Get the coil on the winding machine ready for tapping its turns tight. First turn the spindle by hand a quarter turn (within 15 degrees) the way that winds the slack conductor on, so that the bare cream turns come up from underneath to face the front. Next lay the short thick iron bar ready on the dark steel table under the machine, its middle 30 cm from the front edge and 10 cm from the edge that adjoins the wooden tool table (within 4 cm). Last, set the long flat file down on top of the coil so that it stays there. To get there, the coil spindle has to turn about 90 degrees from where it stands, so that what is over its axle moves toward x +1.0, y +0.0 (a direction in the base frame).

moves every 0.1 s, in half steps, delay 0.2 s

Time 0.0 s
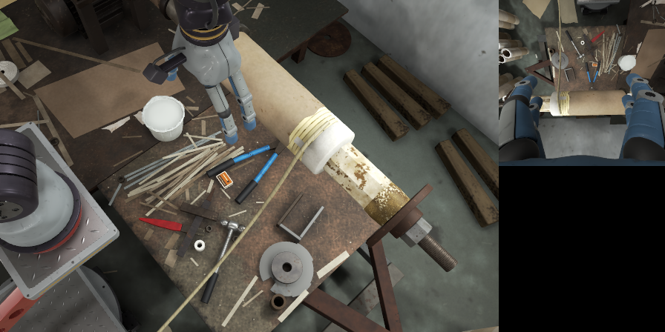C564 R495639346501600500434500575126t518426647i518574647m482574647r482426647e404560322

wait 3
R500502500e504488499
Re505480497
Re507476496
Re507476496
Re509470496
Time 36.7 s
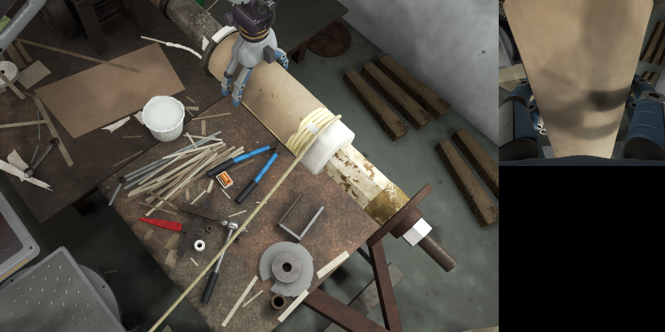C564 R516700400507600501575495566126t519428647i518573646m482573646r482429646e456572359

R495474495511500487500m500499500
R488462492516500480500
R483456489521500477500t499502500i500498500m500499500r500502500
R478456484525500474500t499505500i500495500m500496500r500506500
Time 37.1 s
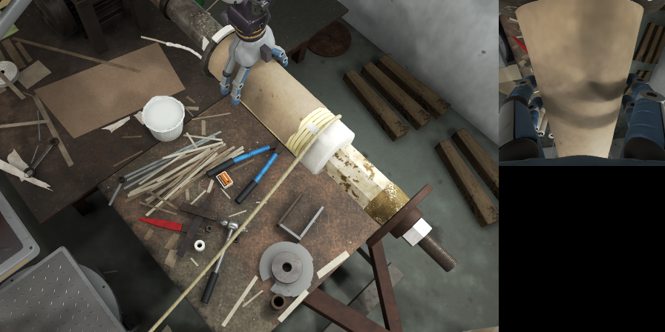C564 R516696400513599506574486565126t519428647i518572647m482572647r482428646e455568357

R475460479524500472500t500508500i500492500m500492500r500509500
R472470477524500472500t500510500i500490500m500490500r500510500
R472480476525500474500t500509500i500490500m500489500r500510500
R474492477525500474500t500507500i500490500m500489500r500511500
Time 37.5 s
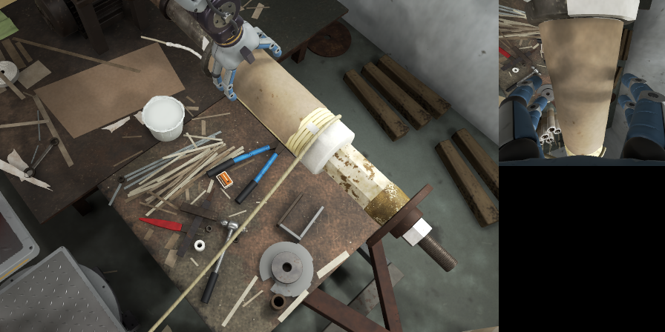C564 R512687397532592522569461561114t518435647i518565647m482565647r482436647e446555350

R475502481524500472500t500505500i500489500m500489500r500511500
R480512482524500472500t500505500i500489500m500489500r500511500
R482516485524500472500t500506500i500489500m500489500r500511500
R485520487524500472500t500507500i500489500m500489500r500512500
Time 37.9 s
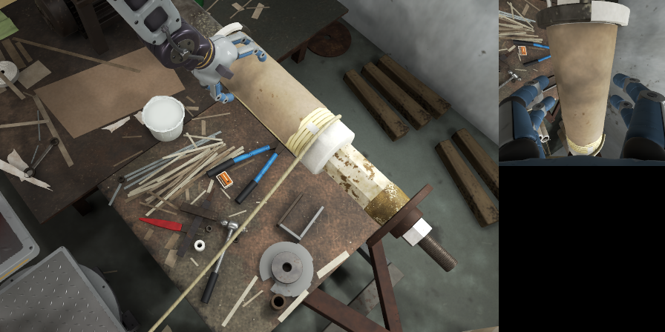C564 R507685393549578538559438552092t518444647i518552647m482552647r482449647e443550347

R487522489526500472500t500508500i500489500m500489500r500510500
R490522490524500472500t500509500i500495500m500495500r500505500
R490520492523500474500t500509500i500495500m500495500r500504500
R492516494518500480500t500509500r500502500
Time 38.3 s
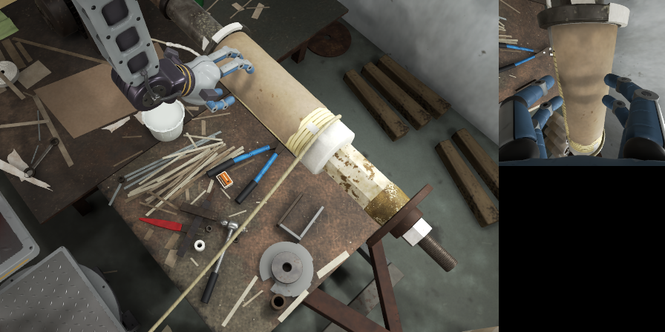C564 R504689390563559550544419539070t518453647i518539647m482539647r482461647e450557350

R497512495513500487500t500501499i500494499m500494499r500506499
R498506498506498492500t500508498i500484497m500485497r500515497
Rt500502500i500501500m500501500r500499500
Ri500504501r500495501
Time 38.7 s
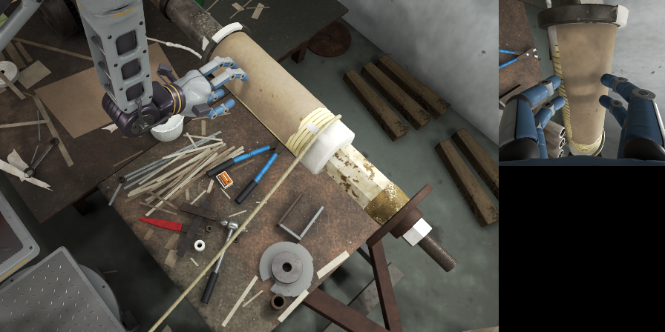C564 R503692389570545556534410529057t518461647i518534646m482534646r482466646e457568354

Ri500508501
hold
Rm500501500r500499500
Rt500499500i500502500m500502500r500498500
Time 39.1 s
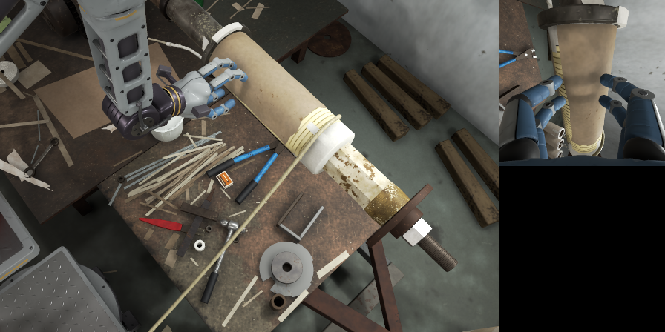C564 R502692389570544557533410529056t518464647i518535647m482536647r482464646e458570354

R502500502t500495500i500505500m500505500r500495500
R505502503t500492500i500508500m500508500r500492500
R505504505t500491500i500510500m500509500r500490500
R508504506i500507500m500507500r500493500
R508504508
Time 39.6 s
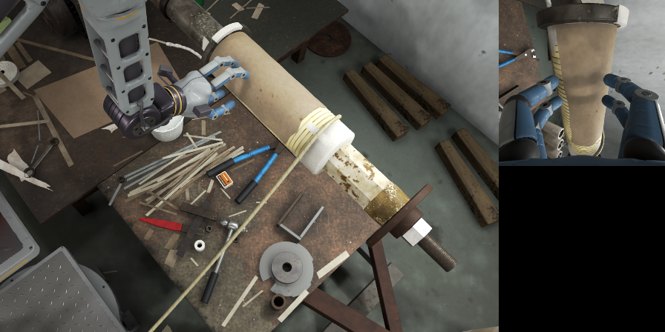C564 R503692389570544557533410529068t518458647i518541647m482541647r482459647e458570354

R508506508
R508506506
R508506506
R508506506
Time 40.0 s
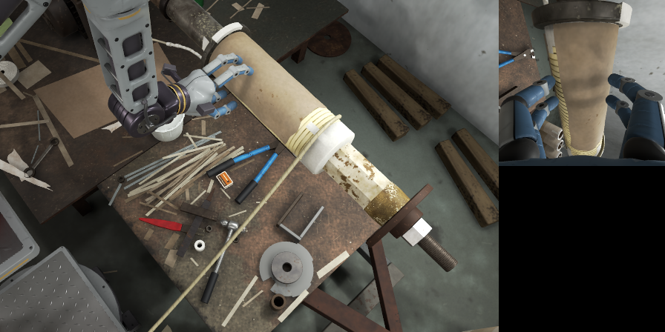C564 R505693391570544557533410529077t518453647i518546647m482547647r482453647e458571355

R510506508
R512506510
R515508511
R518510515
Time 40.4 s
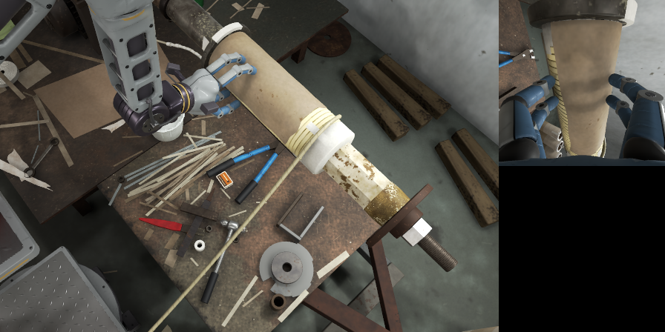C564 R507694393570544557533410529079t518453647i518548646m482547646r482453647e459572355

R520512518498502502500
R523512519495502505500t500503500r500502501
R527510521494500508500t500507500i500489501m500490501r500508501
R528510523490500510500t500508500i500485501m500486501r500510501
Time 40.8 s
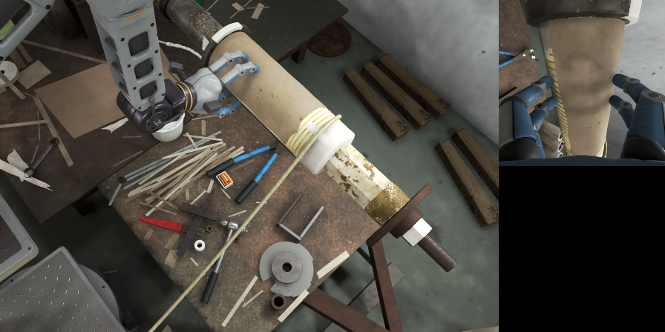C564 R508695393569545556534411530086t518451646i518553646m482552646r482452646e459573356

R528508523489500513500
R528508523485500516500
R525506521484500518500
R523506519482500520500i500483502
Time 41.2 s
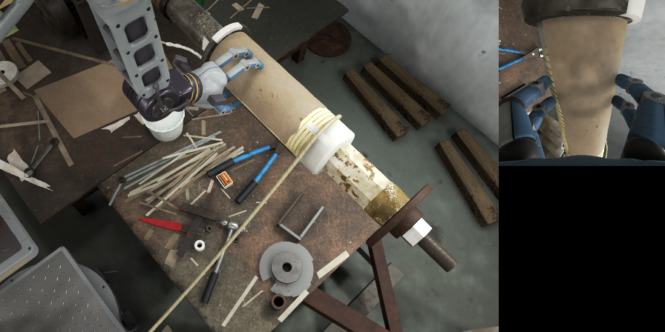C564 R509695394565555552541416536092t518448646i518556645m482555645r482449646e456568354

R520506518481500523500
R520504514481500523500
R517504513482500520500
R515506511484500518500
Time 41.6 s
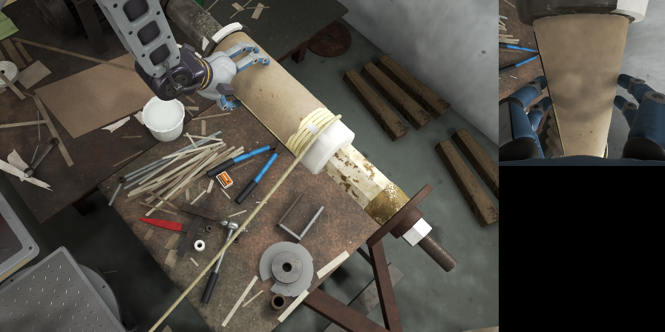C564 R511694396558568545551427545100t518443646i518559645m482558645r482443646e452562353

R513506511487500513500
hold
hold
hold
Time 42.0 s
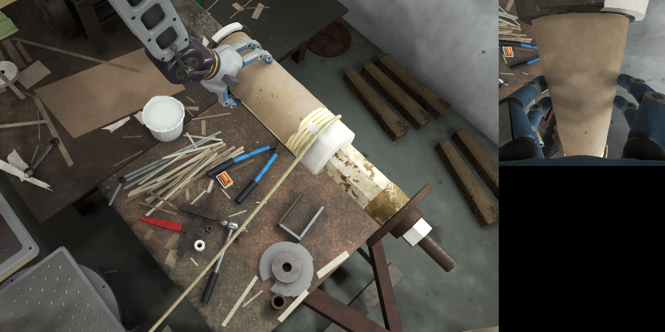C564 R511693396552575540557435550100t518442646i518558645m482557645r482443646e450558351

R498494498
R485472489
R471446472
R463428453496498501500
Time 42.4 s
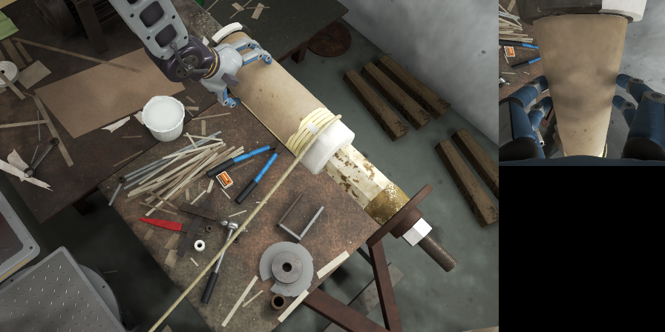C564 R511692396551576539557435551093t518446646i518555646m482554646r482447646e449557351

R471426433494492491500t500504500i500495500m500495500r500505500
R486436421490488482500t500504500i500495500m500495500r500506500
R509456414486484472500t500492500i500498500m500498500r500502500
R526474414484480467500t500494500i500495500m500495500r500505500
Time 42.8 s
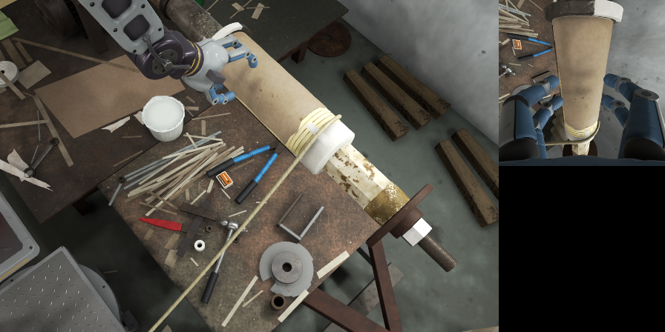C564 R504678385553575539553435555064t518460646i518540647m482539647r482462647e440545342

R542492415483480463500t500498500i500495500m500495500r500505500
R549500417481480463500t500507500i500495500m500495500
R552506421481480463500t500510500i500495500m500495500r500504500
R554506420483480463500t500511500i500495500m500496500r500503500
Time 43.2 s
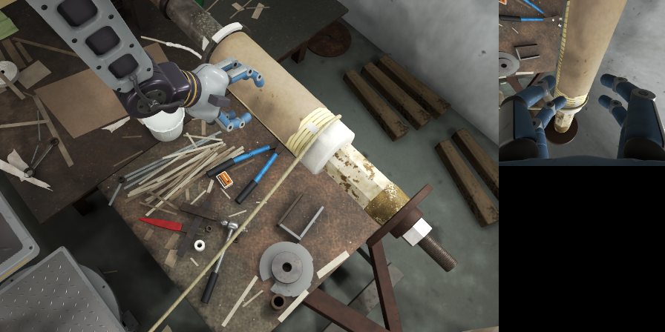C564 R511672366565565539527432568063t518456646i518534647m482534647r482467647e441541331

R554506420483480463500i500498500m500498500r500502500
R539504444488486474500t500510498i500484496m500484496r500516496
R516502478495494489500t500501500i500499500m500499500r500501500
Rt500502501
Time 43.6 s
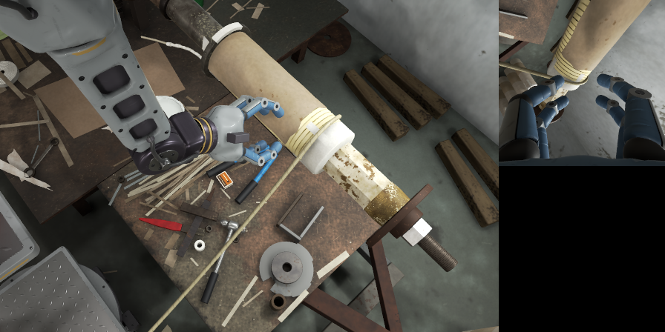C564 R522673349575552541499439579046t518468646i518530647m482530647r482471647e453547321

hold
R502500498500500500500
R514502480500498498500
R528502461496496493500r500499500
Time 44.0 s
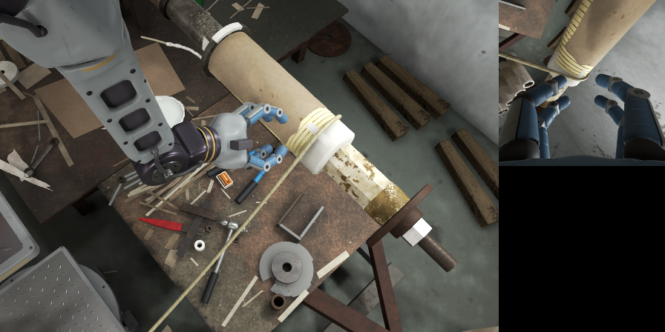C564 R523673348575551542497439579042t518471647i518528647m482528647r482472647e455549318

R540504440492490483500
R547506428488484472500
R554508420484482467500
R554510422483480463500
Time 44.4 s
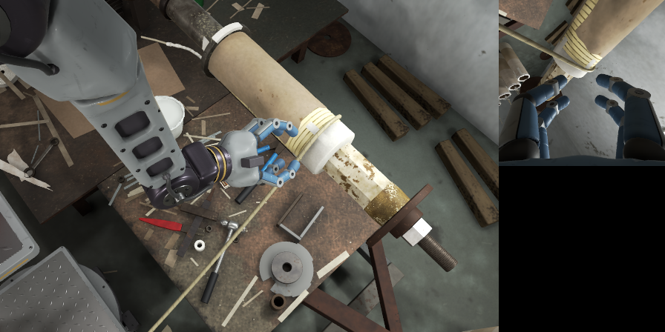C564 R529673339577546544487443581042t518471647i518529647m482529647r482471647e459551312

R557516424483480463500
R557524426483480463500
R556532428483480463500
R556540432483480463500
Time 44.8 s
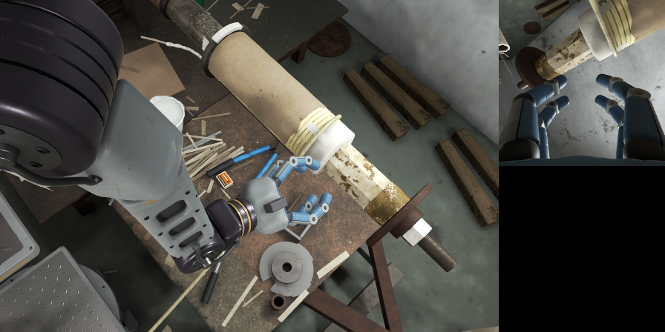C564 R541676322580531551462461584042t518471647i518529647m482529647r482471647e468562296

R558548438484480465500
R557554442484480465500
R554560447487482468500
R551564452488486474500
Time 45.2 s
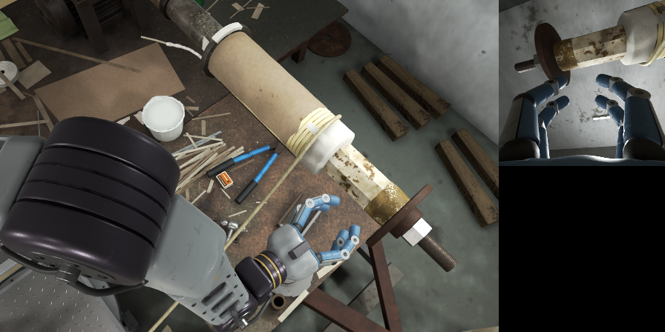C564 R553684309578517560442484580042t518471647i518529647m482529647r482471647e477580280

R541554464492492483500
R528540477
R514520491
hold
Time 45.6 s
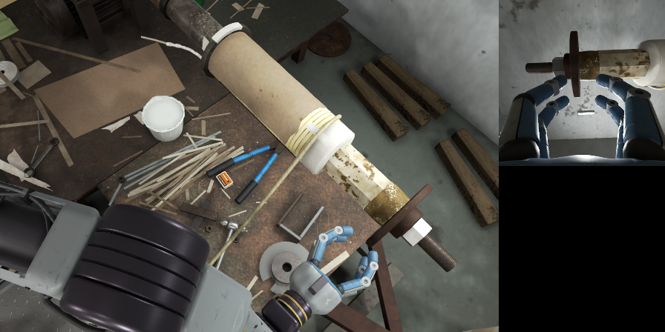C564 R562696300574508566433500575042t518471647i518529647m482529647r482471647e482601271

hold
hold
R516500509t500502500i500498500m500498500r500502500
R533502517t500505500i500495500m500495500r500505500
R538504524i500495500
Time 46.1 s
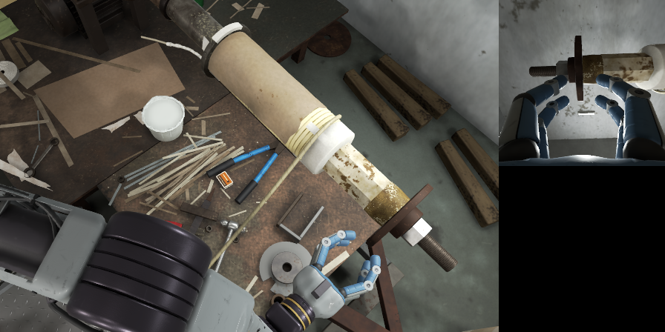C564 R563698299575509566434500575042t518471647i518529647m482529647r482471647e483605270

R534502525t500506498i500492498m500492498r500508498
R528502523t500501500i500499500m500499500r500501500
R518502518i500500501
R510502508i500502501m500502501r500498501
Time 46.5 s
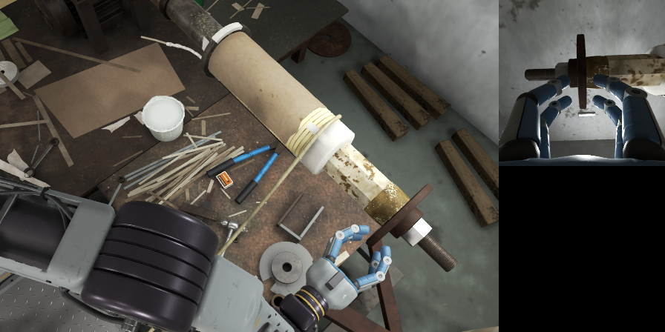C564 R571698303575509566434500575031t518476647i518524646m482523646r482476646e485607274

hold
hold
Rt500502500i500498500m500498500r500501500
Rt500506500i500495500m500495500r500505500
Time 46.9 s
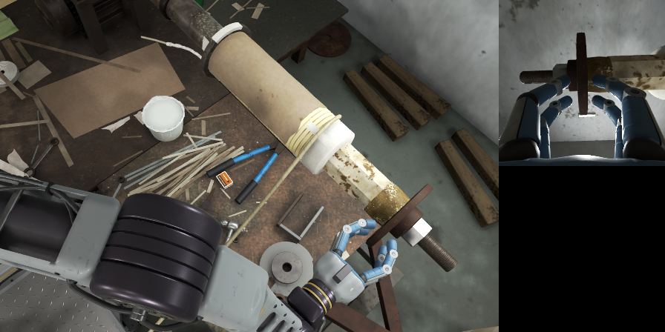C564 R573698306575509566434500575032t518476647i518524647m482524647r482476647e485608276

Ri500495500
Rt500506500i500494500m500495500r500505500
Rt500506500i500494500m500495500r500505500
Rt500506500i500494500m500495500r500505500
Rt500506500i500494500m500495500r500505500
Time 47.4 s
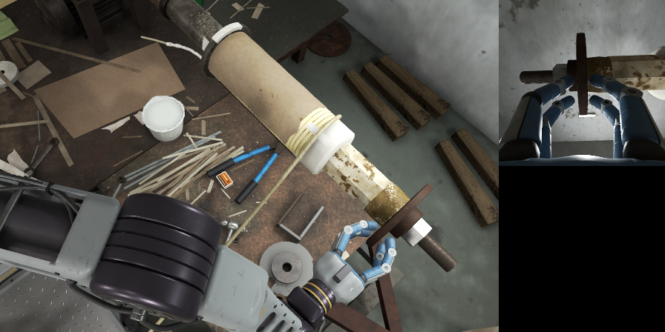C564 R573698306575509566434500575021t518482647i518519647m482519647r482481647e485608276

Rt500506500i500497500m500495500r500505500
Rt500500499i500500499m500500499r500505500
Rt500500499m500500499r500505500
Rt500507497i500492497m500493497r500505498
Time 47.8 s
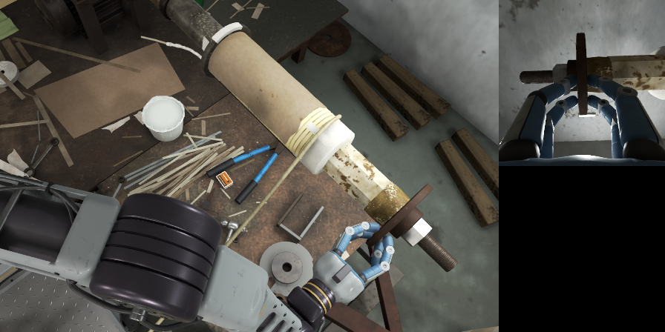C564 R573698306575509566434500575011t518488648i518515648m482515647r482486647e485608276

Rt500516494i500479492m500479492r500517492
Rt500523489i500468484m500468484r500528484
Rt500525486i500465480m500466481r500532480
Rr500531481
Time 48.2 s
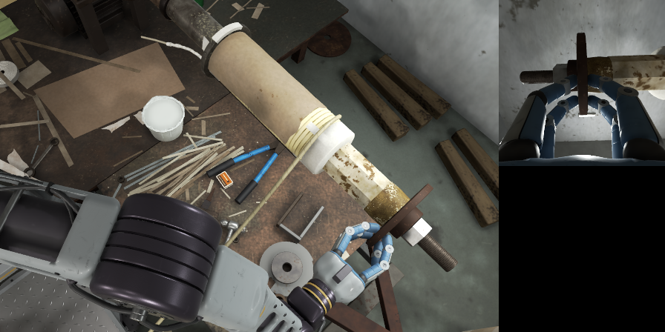C564 R573698306575509566434500575008t518489647i518513647m482514646r482489646e485608276

Ri500467481
R500498500t500525487
R500494500497500505500
R500488500492500508500
R500480502489500513500
R502470502485500518500
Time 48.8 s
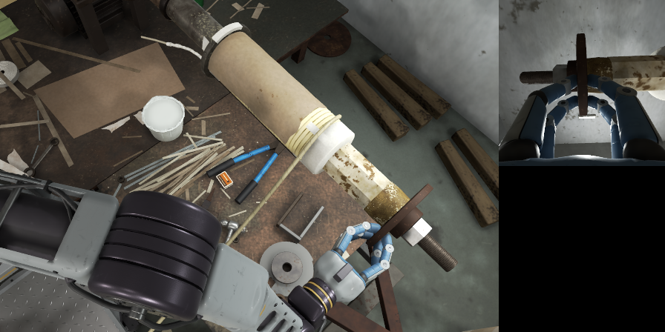C564 R573698306575512566434500575008t518489647i518513646m482513646r482489646e485607277

R505464503484500518500
R507460505482498518500
R510458508482498518500
R510456510482500518500
